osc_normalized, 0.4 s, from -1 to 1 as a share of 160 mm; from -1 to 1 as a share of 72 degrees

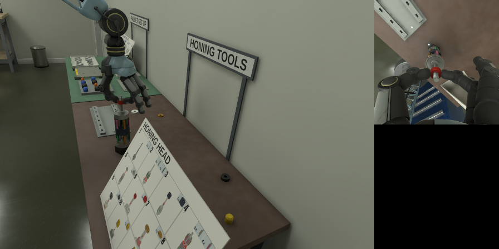R 623 -212 220, 1 -5 -100, 21 -98 5, 21, tips 0 -25 158, 30 94 176, 0 19 160, -30 94 176. Camera 15 -759 580, 80 36 -48, 45 -89 9

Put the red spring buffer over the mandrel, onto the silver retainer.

[-0.003, 0.000, -0.161, 0.000, 0.000, 0.000, 0.93, 0.000, -0.017, 0.008, 0.000, 0.000, 0.000, 0.000, 0.033, 0.020, 0.000, 0.000, 0.000]
